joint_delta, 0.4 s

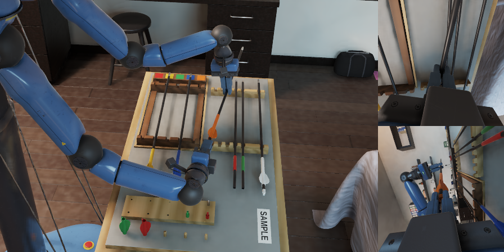R joints 2 23 52 91 -83 -15, 591 -16 180, 16 99 -1, 0 -1 -100, 9. L joints 12 33 74 3 -99 70, 646 321 174, 15 -2 -99, 98 -16 15, 8. Torso joints 793. Base. Camera 626 -1285 1229, -6 79 -61, 100 9 1

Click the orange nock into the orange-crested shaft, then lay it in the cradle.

R503499500499497500517 L502501499501500500492 B500500500
